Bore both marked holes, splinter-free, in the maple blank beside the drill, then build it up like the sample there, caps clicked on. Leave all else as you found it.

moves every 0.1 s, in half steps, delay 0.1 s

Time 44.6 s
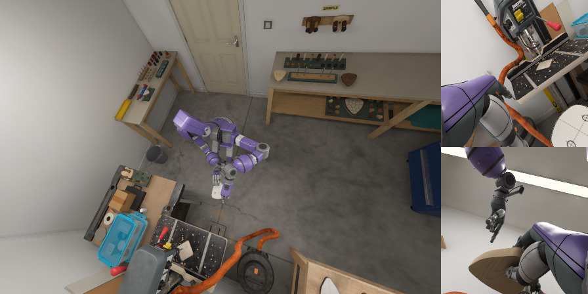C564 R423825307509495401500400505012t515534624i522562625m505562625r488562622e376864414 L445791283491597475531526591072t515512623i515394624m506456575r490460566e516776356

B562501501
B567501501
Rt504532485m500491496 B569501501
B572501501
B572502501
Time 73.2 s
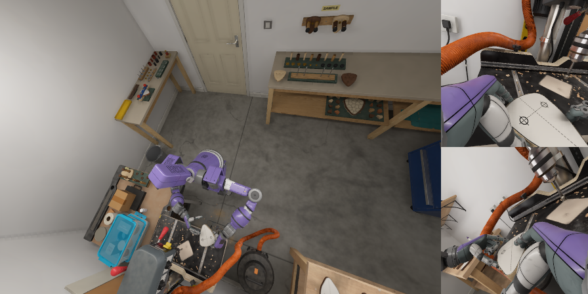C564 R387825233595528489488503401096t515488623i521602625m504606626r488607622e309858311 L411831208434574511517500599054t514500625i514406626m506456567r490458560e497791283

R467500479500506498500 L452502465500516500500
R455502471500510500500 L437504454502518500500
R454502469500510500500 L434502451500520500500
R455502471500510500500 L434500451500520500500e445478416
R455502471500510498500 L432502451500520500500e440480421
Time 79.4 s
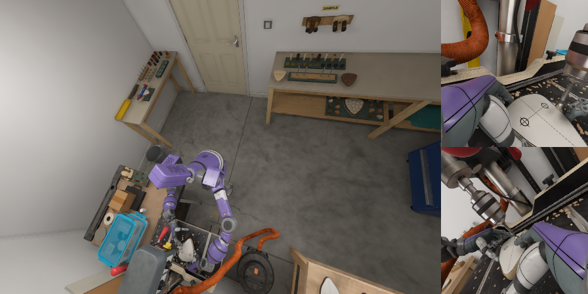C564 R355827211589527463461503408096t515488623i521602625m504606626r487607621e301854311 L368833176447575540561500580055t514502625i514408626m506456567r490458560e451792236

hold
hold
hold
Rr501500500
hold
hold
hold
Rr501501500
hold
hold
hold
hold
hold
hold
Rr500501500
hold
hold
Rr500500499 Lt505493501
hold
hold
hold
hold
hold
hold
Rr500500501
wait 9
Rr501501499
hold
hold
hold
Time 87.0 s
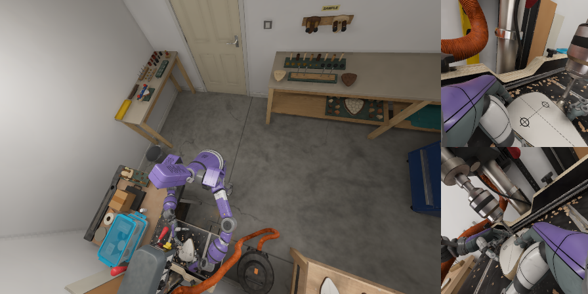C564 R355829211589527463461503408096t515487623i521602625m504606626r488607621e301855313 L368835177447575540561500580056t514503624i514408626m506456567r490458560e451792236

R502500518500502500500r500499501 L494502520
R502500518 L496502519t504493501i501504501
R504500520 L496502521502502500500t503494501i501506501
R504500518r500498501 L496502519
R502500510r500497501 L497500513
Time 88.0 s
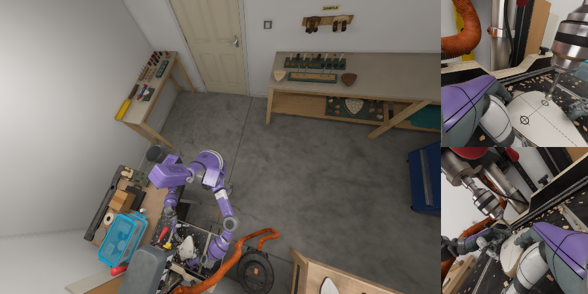C564 R355829217588528461459502409096t515487623i521603625m504606626r487606622e301857317 L367835182448575541563500578054t515500625i514406626m506456567r490458560e454791238

hold
hold
hold
Rr500501500
hold
hold
hold
hold
Lt502495501i501506501
hold
Rr500501500
hold
hold
hold
hold
hold
Rr500501499
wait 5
Rr500500501
hold
hold
Rr501500500
hold
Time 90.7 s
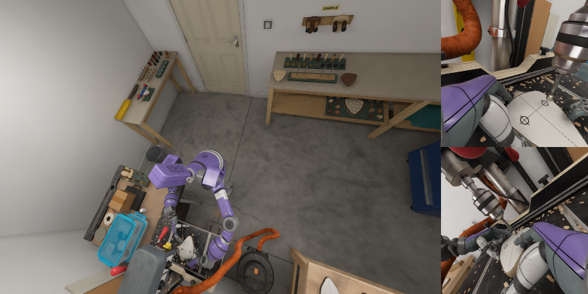C564 R355829216588528461459503409096t515487623i521603625m504606626r488607622e301857317 L367835181448575541562500578054t514500625i514407626m506456567r490458560e454791238

hold
hold
Rr500501500
hold
Lt501495500i502506501
hold
hold
hold
hold
Rr500501499
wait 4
Rr500502500
Lt503495501i501506501
hold
hold
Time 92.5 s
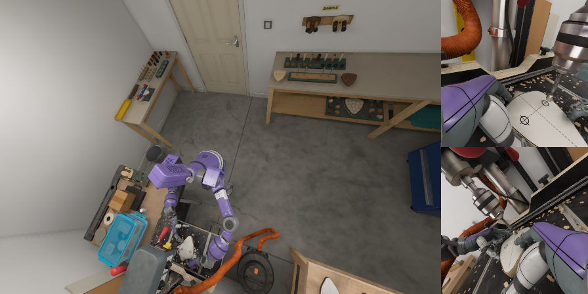C564 R355829216588528461459503409096t515487623i521603625m504606626r487607621e301857317 L367835181448575541562500578053t514500625i514406626m506456567r490458560e454791238

hold
hold
hold
hold
hold
hold
Rr501501500
hold
Rr501500500
hold
hold
hold
Rr500501500
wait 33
Lt504495500i500506500
hold
hold
hold
hold
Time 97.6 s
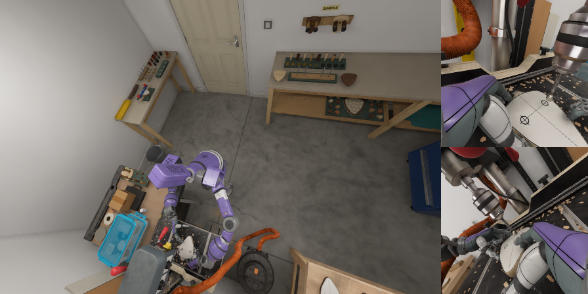C564 R355829216588528461459503409096t515487623i521603625m504606626r487607621e301857317 L367835181448575541562500578053t515500624i514407626m506456567r490458560e454791238

Rr500499500
hold
R504500499500500500500
R508500498 L498502500500504500500
R510500498500502498500 L498502498500506500500
R510500498 L498500498502506502500
R510500500500502500500 L498500498502506502500t502495501
R510500500500502500500 L498500498500506500500
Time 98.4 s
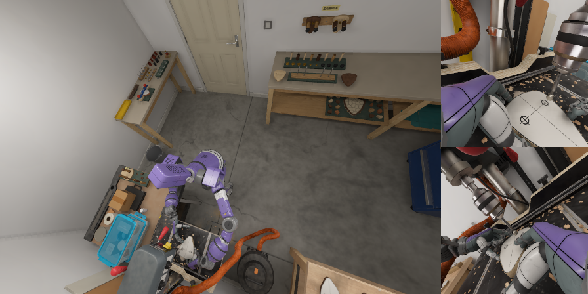C564 R357829216587527459457503410096t515487623i521603625m504606626r487607621e304858317 L368835181449574544565500576053t515500624i514407626m506456567r490458560e451792237

R510500498 Lt502492501i502508501
R510500498500502500500r501500500 L498500500500504500500
R510500498 L498500498502506500500
R510500498500502498500 L498500498502506500500
R510500498 L498500500500506500500
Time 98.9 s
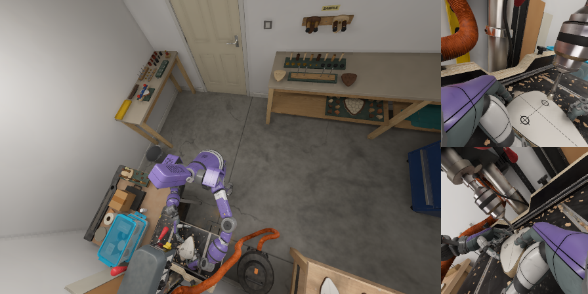C564 R358829216586528457455503411096t515487623i521603625m504606626r487606621e306859317 L368835180451574545568500573053t514499625i514407626m506456567r490458560e450793236

R510500500500502500500r501501500 L498500500500506500500
hold
R506500499
L497500503500502500500
hold
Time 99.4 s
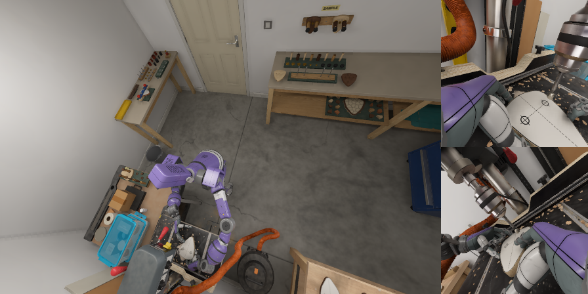C564 R359829216585528455453503412096t515487623i521603625m504606626r488607621e309860317 L368835179453574547570500571052t514499625i514407626m506456567r490458560e447793235

hold
hold
Rr500501500
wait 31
Rr501502500
hold
hold
hold
hold
hold
Rr500501499
hold
hold
hold
hold
hold
hold
Rr501500500
hold
Rr501500501
hold
hold
Rr500501500
hold
hold
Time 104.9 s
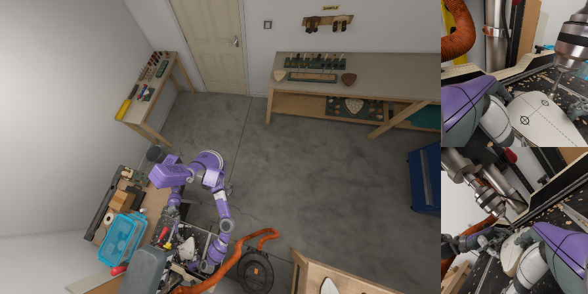C564 R359829216585528455452503412096t515487623i521603625m504606626r488607622e309860317 L368835179453575547571500571052t514499625i514407626m506456567r490458560e447793235

hold
Rr500501499
hold
hold
hold
hold
hold
hold
hold
hold
hold
Rr501501500
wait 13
Rr500501501
hold
Rr500501500
hold
hold
hold
hold
hold
hold
hold
hold
hold
Rr500501499
hold
hold
hold
hold
Rr501501500
hold
hold
hold
hold
hold
hold
hold
Rr500501501
hold
hold
R505500497 L496500501500504500500
R507500496500500498500 L496500501500506500500t503495501i501506501
Rr501501499 Lt501498500i500502500
R506502499 Lt500501500i500499500
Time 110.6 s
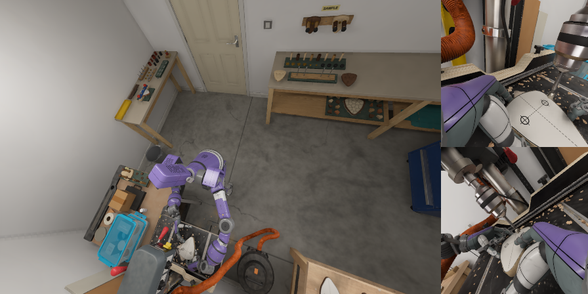C564 R360829216585528454452503412096t515487623i521603625m504606626r487607622e310860317 L368835179454575548572500569053t514499625i514407626m506456567r490458560e446794235

L497502503t500502500i500499500
Lt501502500i501498500
Lt501502500i501498500
Lt501506500i501495500m500500501r500500501
Lt502511498i501490498m500500504r500501503
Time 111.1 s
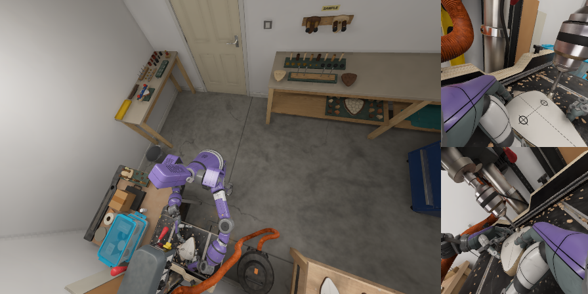C564 R360829216585527455452503412096t515487623i521603625m504606626r488607622e310860317 L368835179454575548573500569058t513502624i514403625m506456567r490458560e445794235

Rr499500500 Lt502510498i501492498m500500505r500501504
Lt501505499i501496499m500500505r500501504
Lt500501500r500500503
Rr500499500 Lm500500502r500500502
Li500501500
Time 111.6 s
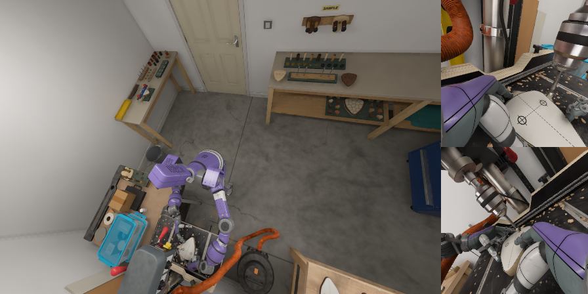C564 R361829216585527455452503412096t515487623i521603625m504606626r487607622e310860317 L368835179454575548573500569073t515513623i515394624m506457573r490460565e445794235

R497500503 L502498498t500499500
R495500505
R493500508 L503500495
R493500508 L505500493
R495500505
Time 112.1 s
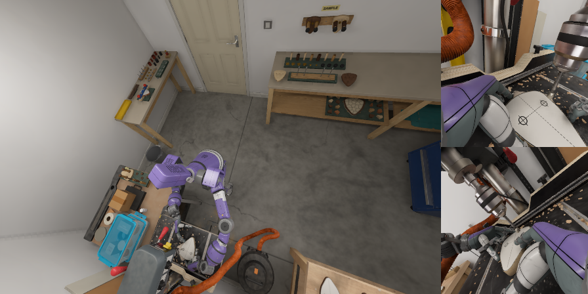C564 R360829216585527455452503412096t515487623i521603625m504606626r487606622e309860317 L368835179454575548573500569071t515511623i515395624m506457574r490460566e445794235

hold
hold
hold
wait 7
R491480506 L504500499500498500500t500496501i500504501
R480460512 L508498498t500492502i500509502
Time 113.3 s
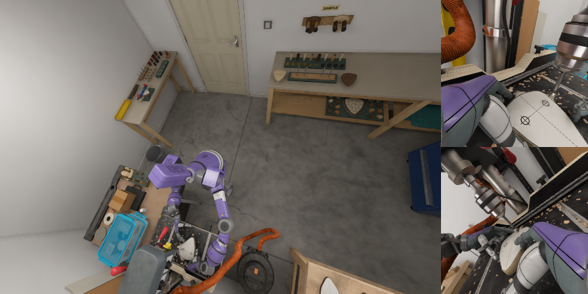C564 R359829217585527455452503412096t515487623i521603625m504606626r487606622e309860318 L368835178454575548573500569071t515512623i515395624m506457574r490460566e444794235

R470450521e461482490 L506498499500498500500
R469448529e460482494 Lt500490502i500510502m500500498r500500499
R514452536498500502500e499494484 Lt500498500i500501500m500500501r500500501
R563452537e538504467 Lt500497501i500504501m500500499r500500499
R583438535499502504500e531486436 L502500500t500494501i500507501m500500498r500500498
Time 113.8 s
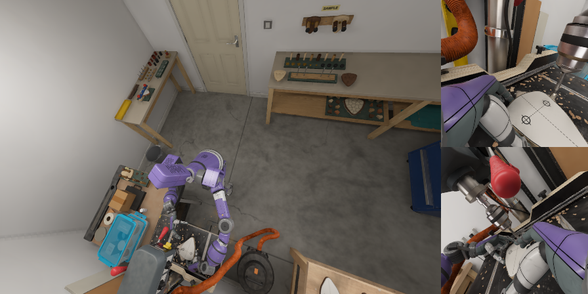C564 R357816224585528455452502412096t515487623i521604625m504606626r487607622e303857316 L369835178454575548572500570056t515502625i515405626m506457574r490460566e446794235

R574418529497506505500e501454408 Lt500490501i500512501m500500497r500500497
R545404519497508507500e474420389 Lm500500497r500500497
R523394513497506507500e462392383 Li500505500m500500497r500500497
R514386509496506509500e461366386 Lt501500499i500499499m500500497r500500497
R512388508496508509500e466352401 Lt500501499i500499499m500500497r500500497
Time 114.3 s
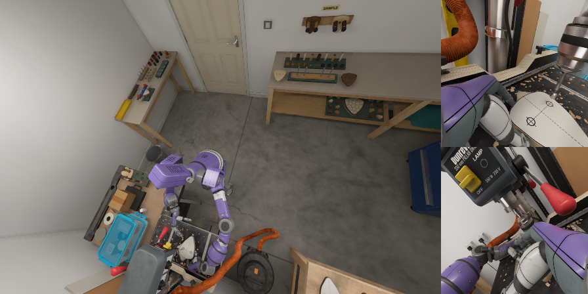C564 R371792230580531449447498415096t515487623i521604625m504606626r487606622e303842292 L369835178454575548572500570042t515493626i515416627m506456569r490459561e446794235

R511384506495508507500e472338418 Lt500502500i500496500m500500497r500499498
R511386502497508507500e477338440 Lt500509499i500490499m500500506r500500506
R501402485497506505500e490378463 Lt500508499m500500506r500501506
R496442482498502502500e499440486 Lm500500506r500501506
hold
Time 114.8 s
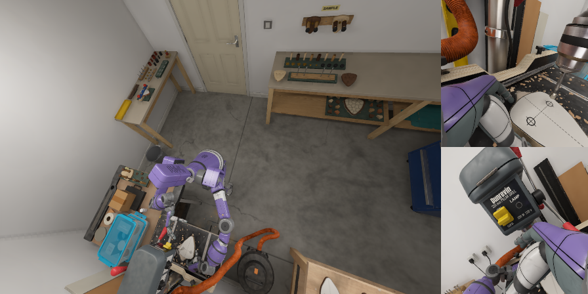C564 R372766229575534443442492419096t515487623i521604625m504606626r487607622e297805273 L369835178454574548572500570055t515501625i515406625m506457573r490460565e446794235

R500496498
Lm500500501
hold
R500494498
R497468488e497466497
R496444480e489434498
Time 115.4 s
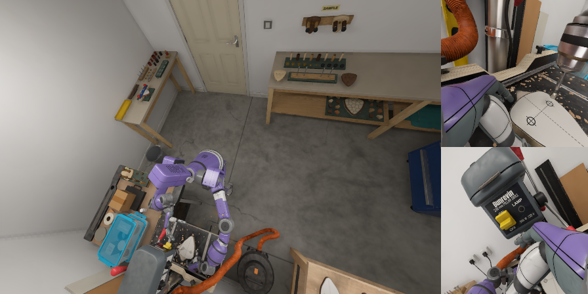C564 R372763228575534443442492419096t515487623i521604625m504606626r487606622e297800272 L369835178454575548572500570056t515502624i515405625m506457574r490460566e446794235

R495444485e491442498
R497460495e500462498
hold
R500490502i503505498
R503500512
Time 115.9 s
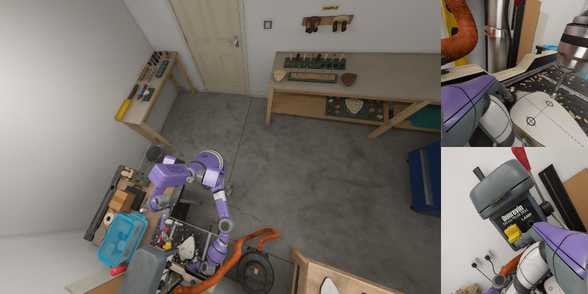C564 R371753226575534443442493419096t515487623i520602625m504606626r487606622e296791271 L369834178454575548572500570056t515502624i515405625m506457574r490460566e446794235

R504500526i500503499
R505500534 L500500500
R507500531
R506500519
R503500505500500502500
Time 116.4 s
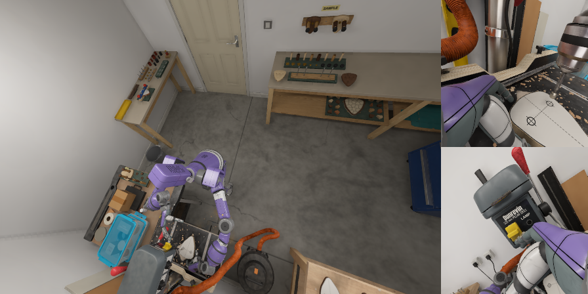C564 R372753231575534443442492419096t515487623i521605624m504606626r487606622e297790271 L369835178454575548572500570056t515502624i515405625m506457574r490460566e445794235

hold
hold
hold
hold
hold
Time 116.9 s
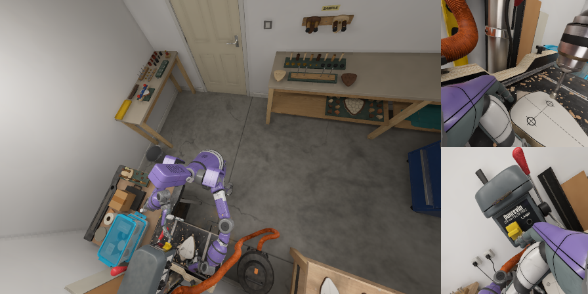C564 R373753232575535443442492419096t515487623i521605624m504606626r487606622e297790271 L369835178454575548572500570056t515502624i515405625m506457574r490460566e445794235

hold
hold
hold
hold
hold
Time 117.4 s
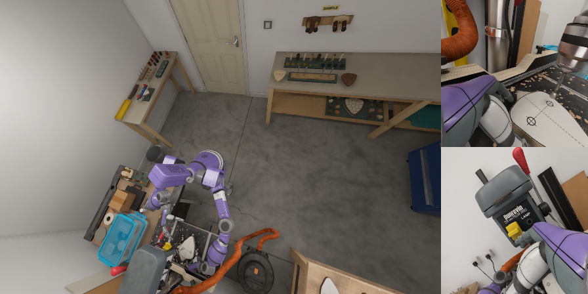C564 R373753232575535443442492419096t515487623i521605624m504606626r487606622e297790271 L369835178454575548572500570056t515502624i515405625m506457574r490460566e445794235

hold
hold
hold
hold
hold
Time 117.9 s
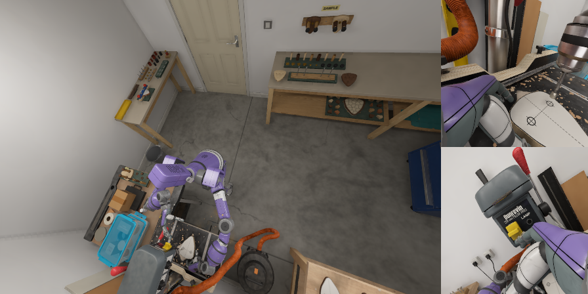C564 R373753232575535443442492419096t515487623i521605624m504606626r487606622e297790271 L369835178454575548572500570056t515502624i515405625m506457574r490460566e445794235

hold
hold
hold
hold
hold
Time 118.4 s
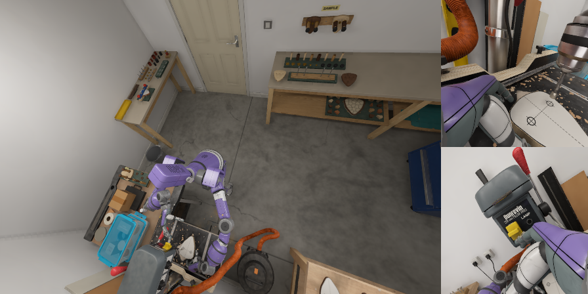C564 R373753232575535443442492419096t515487623i521605624m504606626r487606622e297790271 L369835178454575548572500570056t515502624i515405625m506457574r490460566e445794235

hold
hold
hold
hold
hold
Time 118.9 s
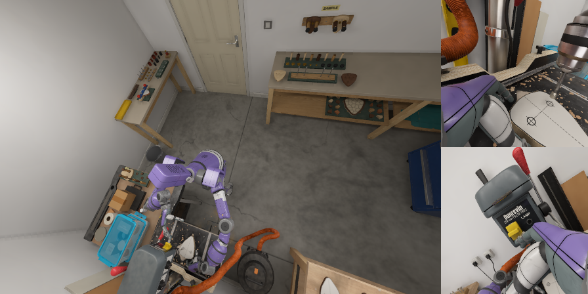C564 R373753232575535443442492419096t515487623i521605624m504606626r487606622e297790271 L369835178454575548572500570056t515502624i515405625m506457574r490460566e445794235

hold
hold
hold
hold
hold
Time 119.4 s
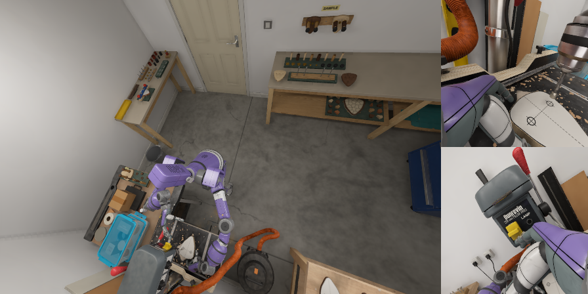C564 R373753232575535443442492419096t515487623i521605624m504606626r487606622e297790271 L369835178454575548572500570056t515502624i515405625m506457574r490460566e445794235

hold
hold
hold
hold
hold
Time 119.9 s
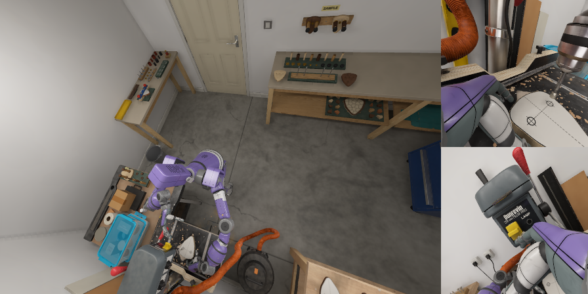C564 R373753232575535443442492419096t515487623i521605624m504606626r487606622e297790271 L369835178454575548572500570056t515502624i515405625m506457574r490460566e445794235

hold
hold
hold
hold
hold
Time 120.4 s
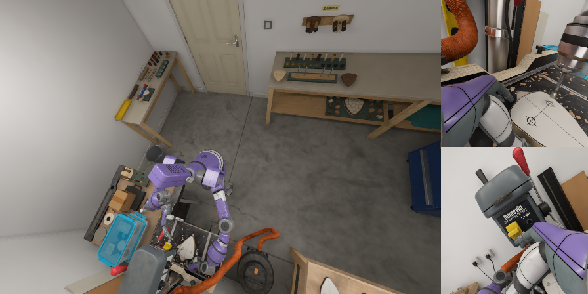C564 R373753232575535443442492419096t515487623i521605624m504606626r487606622e297790271 L369835178454575548572500570056t515502624i515405625m506457574r490460566e445794235

hold
hold
hold
hold
hold
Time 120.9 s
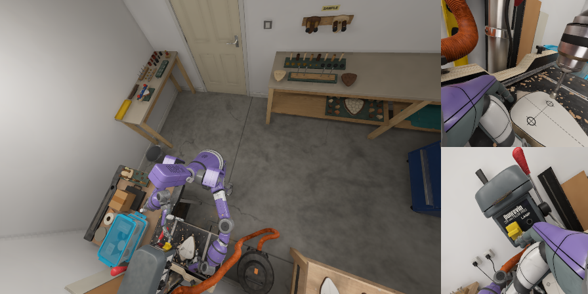C564 R373753232575535443442492419096t515487623i521605624m504606626r487606622e297790271 L369835178454575548572500570056t515502624i515405625m506457574r490460566e445794235

hold
hold
hold
hold
hold
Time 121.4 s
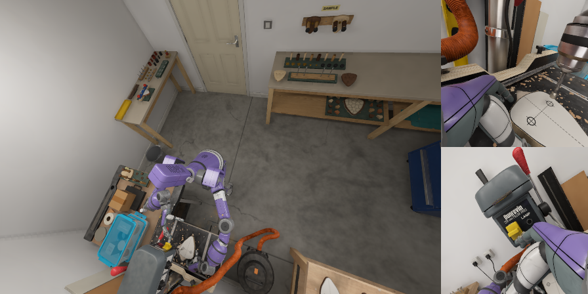C564 R373753232575535443442492419096t515487623i521605624m504606626r487606622e297790271 L369835178454575548572500570056t515502624i515405625m506457574r490460566e445794235

hold
hold
hold
hold
hold
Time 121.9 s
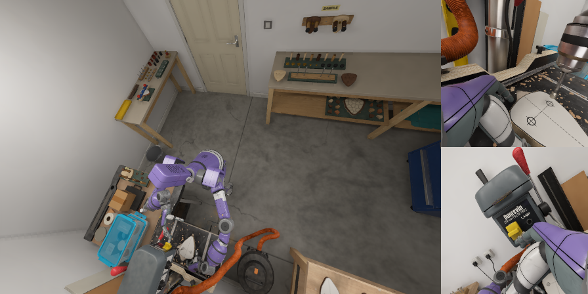C564 R373753232575535443442492419096t515487623i521605624m504606626r487606622e297790271 L369835178454575548572500570056t515502624i515405625m506457574r490460566e445794235

hold
hold
hold
hold
hold
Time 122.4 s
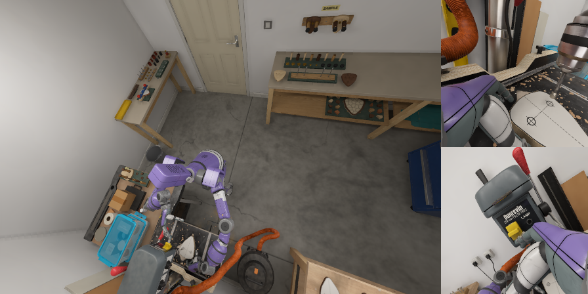C564 R373753232575535443442492419096t515487623i521605624m504606626r487606622e297790271 L369835178454575548572500570056t515502624i515405625m506457574r490460566e445794235

hold
hold
hold
hold
hold
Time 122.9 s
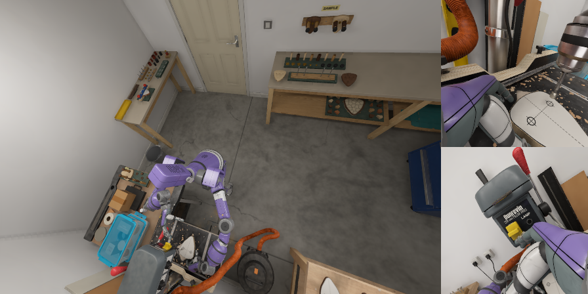C564 R373753232575535443442492419096t515487623i521605624m504606626r487606622e297790271 L369835178454575548572500570056t515502624i515405625m506457574r490460566e445794235

hold
hold
hold
hold
hold
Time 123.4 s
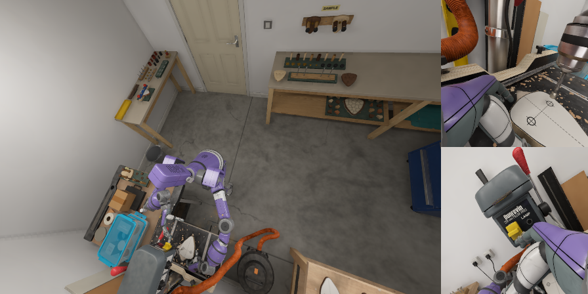C564 R373753232575535443442492419096t515487623i521605624m504606626r487606622e297790271 L369835178454575548572500570056t515502624i515405625m506457574r490460566e445794235

hold
hold
hold
hold
hold
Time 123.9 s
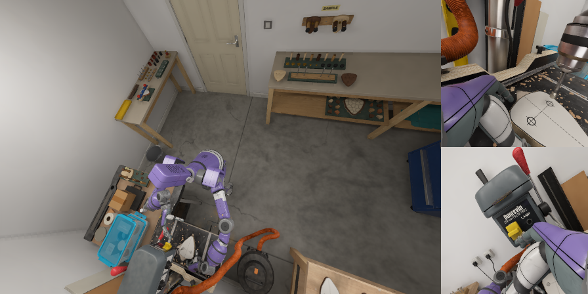C564 R373753232575535443442492419096t515487623i521605624m504606626r487606622e297790271 L369835178454575548572500570056t515502624i515405625m506457574r490460566e445794235

hold
hold
hold
hold
hold
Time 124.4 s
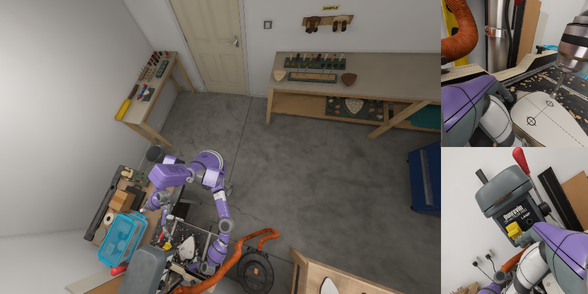C564 R373753232575535443442492419096t515487623i521605624m504606626r487606622e297790271 L369835178454575548572500570056t515502624i515405625m506457574r490460566e445794235

hold
hold
hold
hold
hold
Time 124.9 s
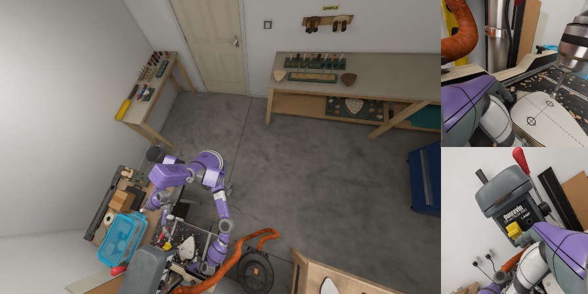C564 R373753232575535443442492419096t515487623i521605624m504606626r487606622e297790271 L369835178454575548572500570056t515502624i515405625m506457574r490460566e445794235

hold
hold
hold
hold
hold
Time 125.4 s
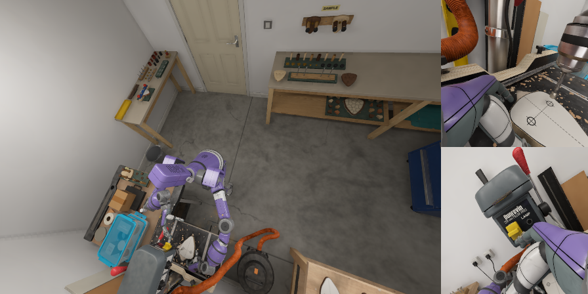C564 R373753232575535443442492419096t515487623i521605624m504606626r487606622e297790271 L369835178454575548572500570056t515502624i515405625m506457574r490460566e445794235

hold
hold
hold
hold
hold
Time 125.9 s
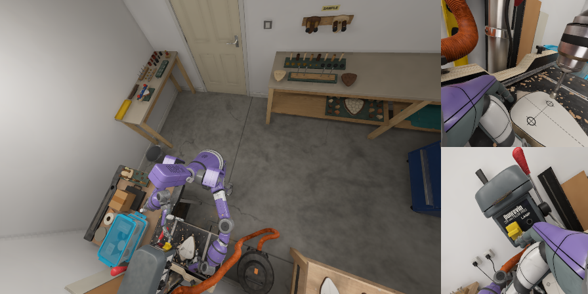C564 R373753232575535443442492419096t515487623i521605624m504606626r487606622e297790271 L369835178454575548572500570056t515502624i515405625m506457574r490460566e445794235

hold
hold
hold
hold
hold
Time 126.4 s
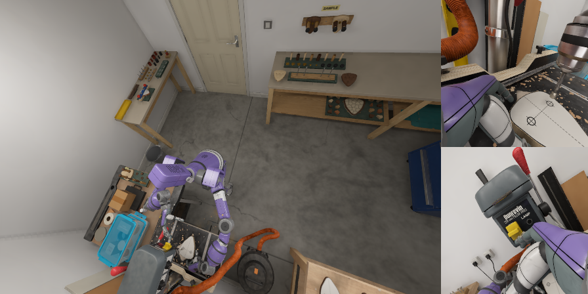C564 R373753232575535443442492419096t515487623i521605624m504606626r487606622e297790271 L369835178454575548572500570056t515502624i515405625m506457574r490460566e445794235

hold
hold
hold
hold
hold
